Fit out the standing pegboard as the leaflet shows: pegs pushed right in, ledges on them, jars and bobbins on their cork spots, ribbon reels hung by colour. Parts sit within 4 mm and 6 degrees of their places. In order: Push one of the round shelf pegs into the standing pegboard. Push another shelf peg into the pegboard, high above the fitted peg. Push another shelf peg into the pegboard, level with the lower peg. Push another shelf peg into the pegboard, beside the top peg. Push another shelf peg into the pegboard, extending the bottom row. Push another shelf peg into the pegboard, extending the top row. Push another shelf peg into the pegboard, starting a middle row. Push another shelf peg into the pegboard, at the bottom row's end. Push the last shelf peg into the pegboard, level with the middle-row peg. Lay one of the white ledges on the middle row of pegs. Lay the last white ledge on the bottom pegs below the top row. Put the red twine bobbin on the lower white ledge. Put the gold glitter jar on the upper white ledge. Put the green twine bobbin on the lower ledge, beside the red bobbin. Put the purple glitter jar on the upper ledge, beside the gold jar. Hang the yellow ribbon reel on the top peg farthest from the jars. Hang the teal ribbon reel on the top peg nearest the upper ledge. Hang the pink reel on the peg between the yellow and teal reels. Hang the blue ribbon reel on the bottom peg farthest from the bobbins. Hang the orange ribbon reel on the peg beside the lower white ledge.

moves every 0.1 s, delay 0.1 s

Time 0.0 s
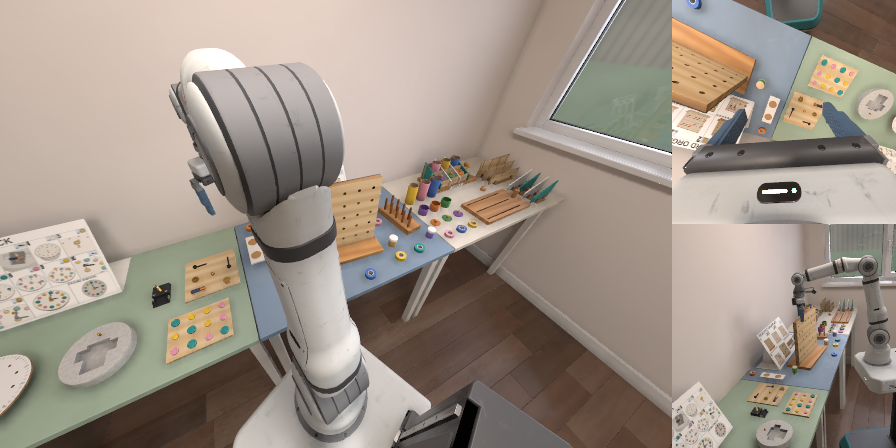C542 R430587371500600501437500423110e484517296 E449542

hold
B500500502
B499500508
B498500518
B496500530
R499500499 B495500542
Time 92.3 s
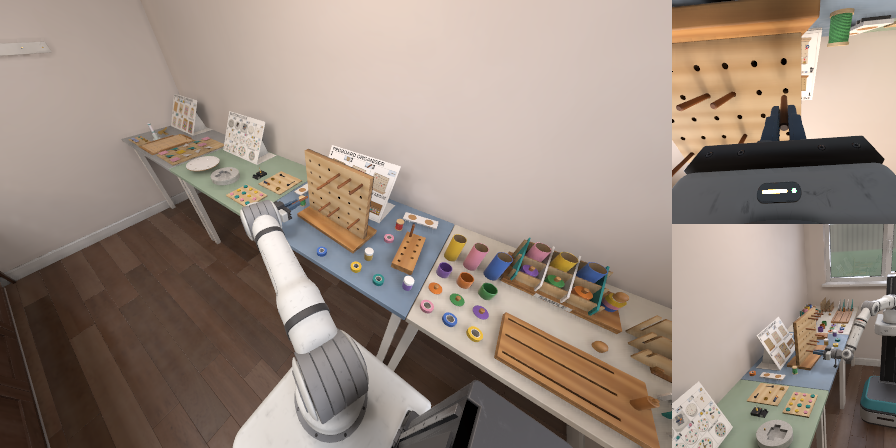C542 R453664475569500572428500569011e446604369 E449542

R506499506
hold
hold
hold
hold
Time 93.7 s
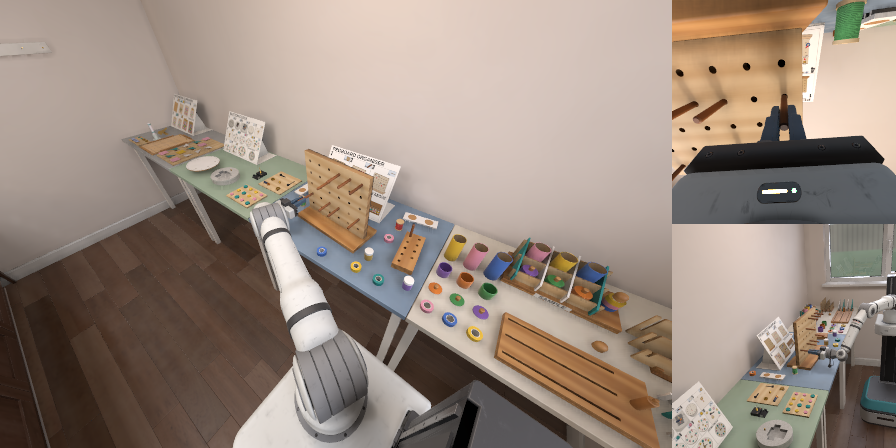C542 R459664481569500573427500569011e450607371 E449542

R510499509
R509500508
R506500506502500498500
R504501504
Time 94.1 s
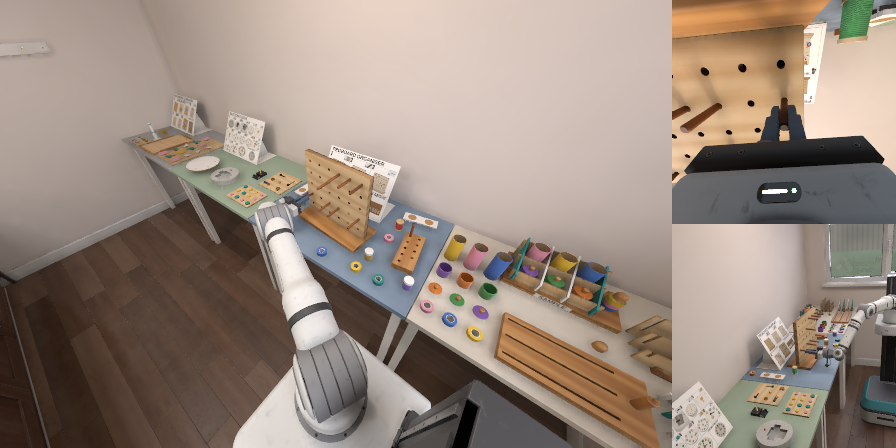C542 R462664485569498573427500569011e453610373 E449542

R503501502502500498500
R503500502
hold
hold
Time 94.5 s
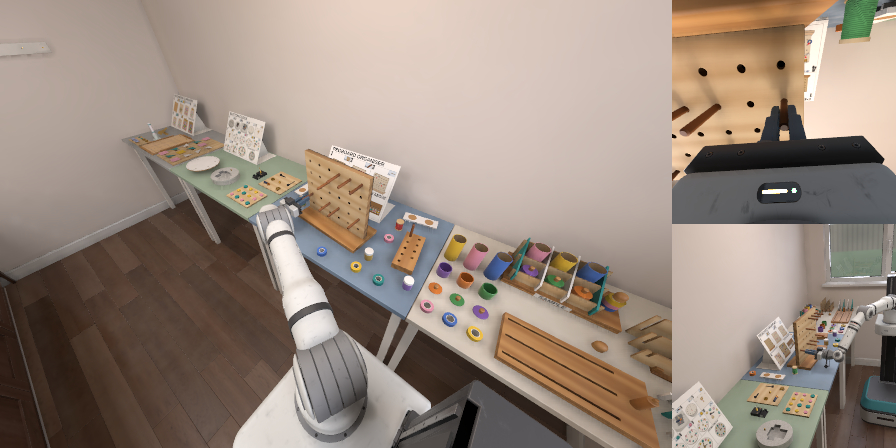C542 R463664485568496573427500568011e453612373 E449542

R503500502501500500517
hold
hold
hold
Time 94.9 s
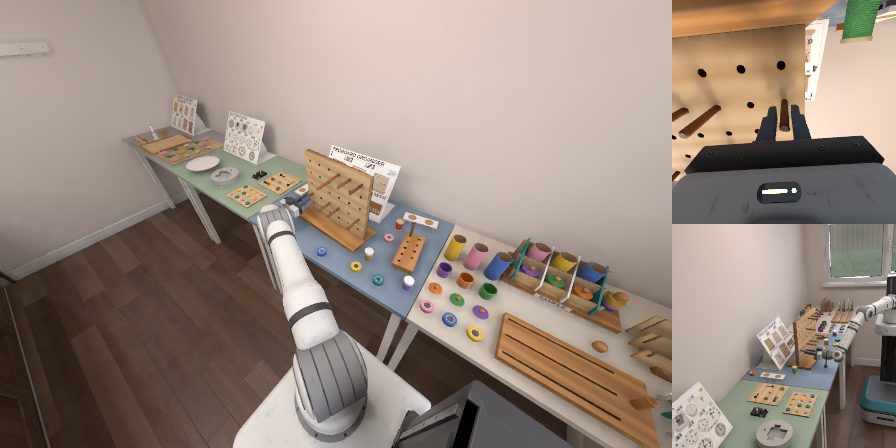C542 R463664485569496573427500569028e453612373 E449542

hold
hold
R498499498
R495499494
R489499488
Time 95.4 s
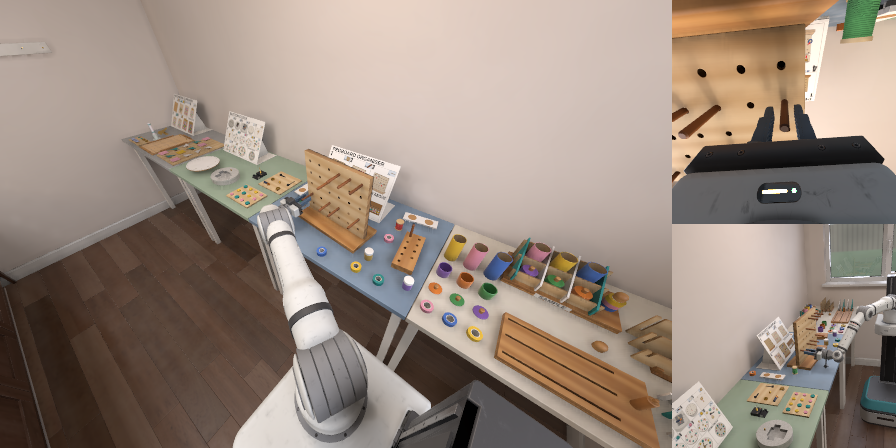C542 R462664484568496573427499568028e452611373 E449542

R484500482
R484498475498501501504
R490496468494501502500
R502493461489502505500
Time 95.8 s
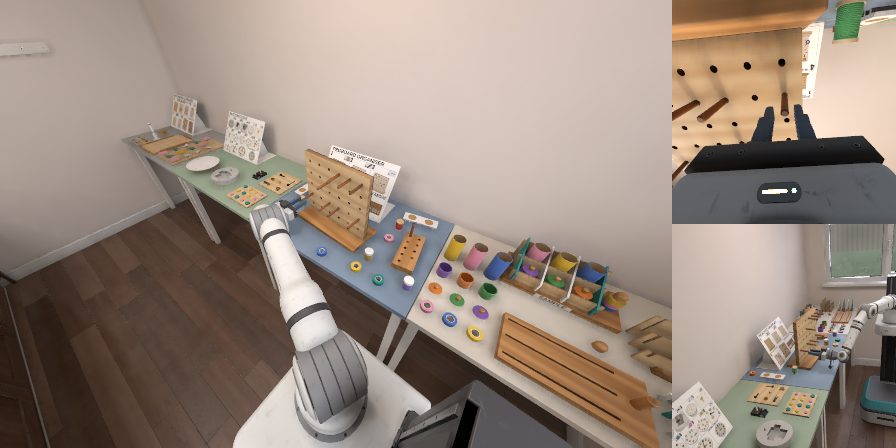C542 R456664476569498573427501569028e448602369 E449542

R516491454484503507500
R528490450481503509500
R535491448481504509500
R541492449482504509500
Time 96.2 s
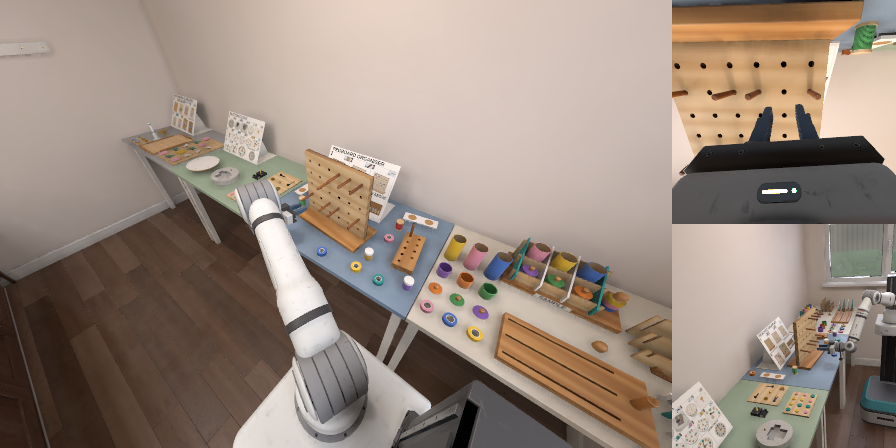C542 R464660456569522569428509569032e452573361 E449542

R544494452483504509500
R547495455484505509500
R550496459485505509500
R553497463486504509500
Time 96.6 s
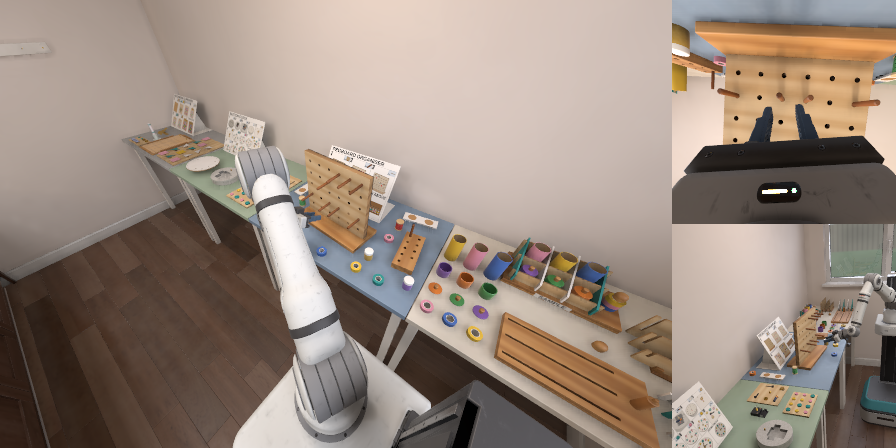C542 R485658434568549555431517570032e465552353 E449542

R556498466487504508500
R557498470488504508500
R557498475488503509500
R559498481489503509500
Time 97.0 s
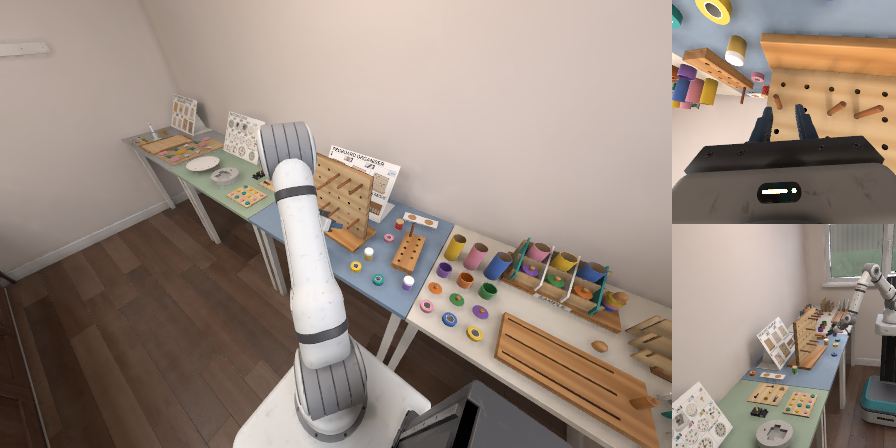C542 R509657421563566542431521569032e482540346 E449542

R560497486489504509500
R560497491489504509500
R559497496490503510500
R558496501491503510500
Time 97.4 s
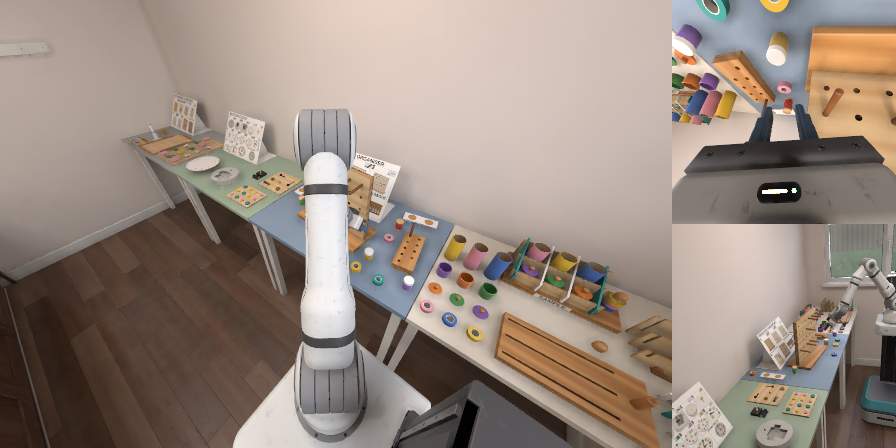C542 R532656416555578529432523569032e499536342 E449542

R556496506491503510500
R555497511491503511500
R554498515491502512500
R552499520491502514500
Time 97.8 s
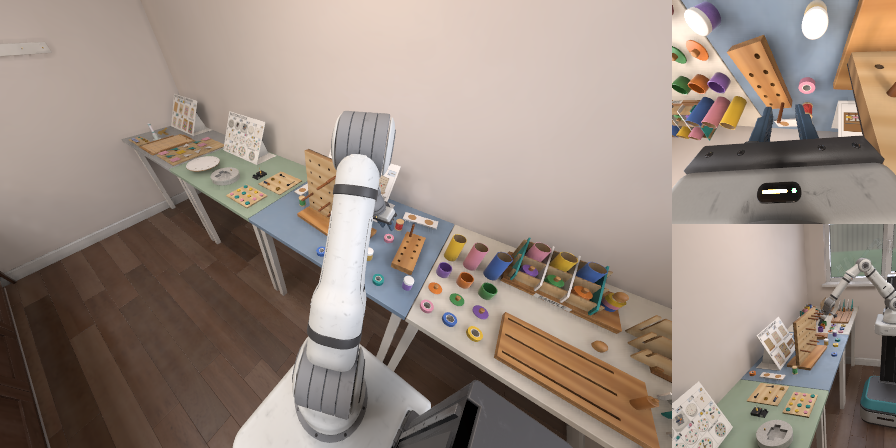C542 R557654419542589516431520570032e514541345 E449542

R550501526491502516500
R545506529492500517500
R539513530494499518500
R532517527496499517500
